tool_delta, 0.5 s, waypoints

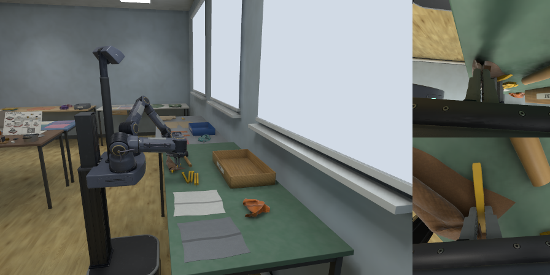R -213 665 1750, 0 100 0, 97 0 -22, 11. L -312 635 1928, 15 66 -74, 98 0 19, 2. Base. Camera 688, 0 25 97, 100 0 0

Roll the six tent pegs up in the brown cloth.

R500501506500501500489 L500500500500500500498 B500500500
